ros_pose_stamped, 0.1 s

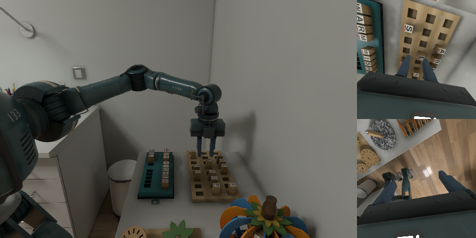R 373 -361 290, 0 0 -100, 0 -100 0, 110. L 521 364 62, 0 -1 -100, 97 26 0, 32. Base. Camera 564 -266 432, -20 91 -36, 97 22 1
right_pose: {position: {x: 0.3728, y: -0.3607, z: 0.2900}, orientation: {x: 1.000, y: 0.000, z: 0.000, w: 0.000}}
right_gripper: {position: 0.1100}
left_pose: {position: {x: 0.5208, y: 0.3644, z: 0.0624}, orientation: {x: 0.610, y: 0.792, z: -0.003, w: 0.003}}
left_gripper: {position: 0.0318}
base: {forward: 0.0000, left: 0.0000, turn_left: 0.000}

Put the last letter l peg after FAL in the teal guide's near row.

left_pose: {position: {x: 0.5329, y: 0.3655, z: 0.0564}, orientation: {x: 0.610, y: 0.792, z: 0.000, w: 0.003}}
